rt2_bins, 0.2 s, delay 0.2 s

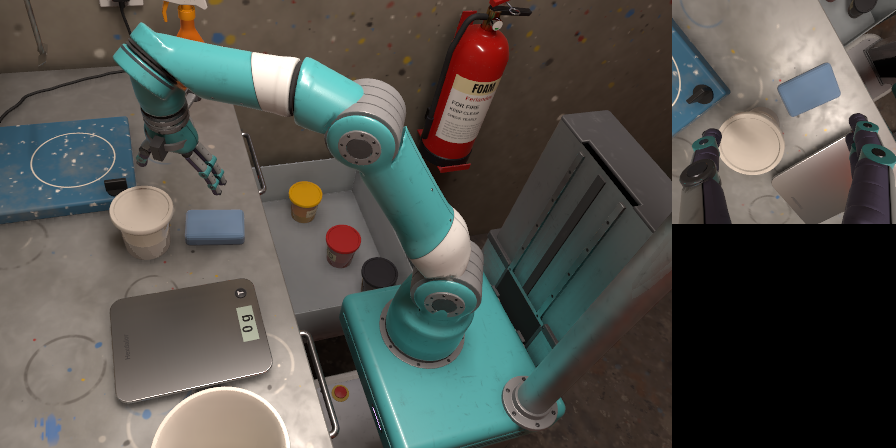R 418 -243 640, -9 -16 -98, -84 54 -1, 106, tips 0 -63 122, 10 62 123, -10 62 123. Camera 454 404 1288, -28 -59 -76, -95 29 13

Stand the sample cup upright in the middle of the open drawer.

0 143 132 124 127 130 141 0 128 128 128 128 128 128 128 128 128
